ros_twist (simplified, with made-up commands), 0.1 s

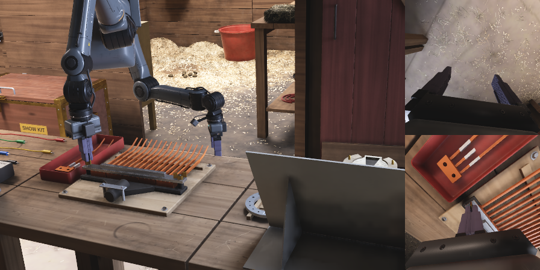R -73 -602 932, 0 0 -100, 84 54 0, 3. L 385 -72 699, 0 0 -100, 0 100 0, 94. Base. Camera 143 -2182 1561, 8 93 -35, 99 -11 -6

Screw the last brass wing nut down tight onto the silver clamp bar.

right_twist: {linear: {x: 0.000, y: 0.000, z: 0.000}, angular: {x: 0.00, y: 0.00, z: -0.05}}
right_gripper: {position: 0.040}
left_twist: {linear: {x: 0.000, y: 0.000, z: 0.000}, angular: {x: 0.00, y: 0.00, z: 0.00}}
left_gripper: {position: 0.094}
cmd_vel: {linear: {x: 0.000, y: 0.000}, angular: {z: 0.00}}
